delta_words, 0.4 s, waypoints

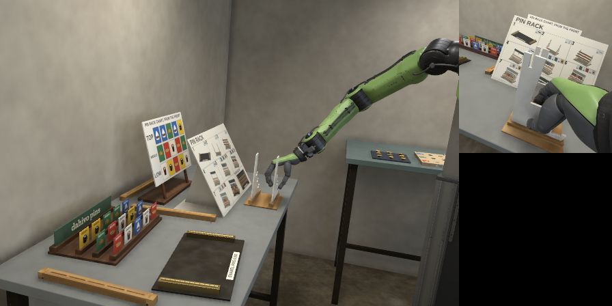R 212 469 1487, -20 95 -26, -95 -11 31, 23, tips 16 28 124, 21 66 126, 4 66 125, -12 66 122. Base. Camera 552, 2 23 97, 100 -7 0

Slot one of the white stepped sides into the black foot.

R right 0 tipaway 0 close 23t500512499i500488499m500489500r500491500 B500500500
